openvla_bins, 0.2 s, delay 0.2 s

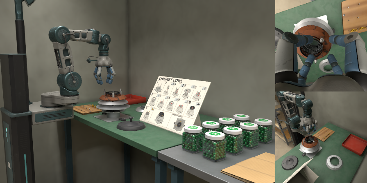R -211 -65 1818, 1 99 15, 40 -14 90, 60, tips 0 -39 158, 40 0 158, 0 39 158, -39 0 158. Base. Camera 437, -1 -99 -15

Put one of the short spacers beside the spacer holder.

128 128 128 127 128 127 94 128 128 128 128 128 128 128 128 128 128 128 128 128 128 128
